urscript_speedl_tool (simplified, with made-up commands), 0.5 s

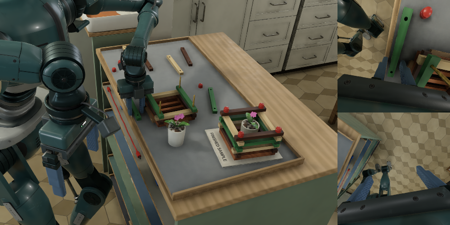R -144 490 467, 0 100 0, -32 0 -95, 110. L -76 754 986, 0 100 0, 93 0 36, 31. Base. Camera 781, 3 61 79, 100 -5 0

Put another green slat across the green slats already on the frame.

right: speedl(in_tool([0.000, 0.000, 0.000, 0.00, 0.00, 0.00]), a=5)
right: rq_move(0)
left: speedl(in_tool([0.000, 0.000, 0.000, 0.00, 0.02, 0.00]), a=5)
left: rq_move(255)
set_base([0.000, 0.000, 0.000])
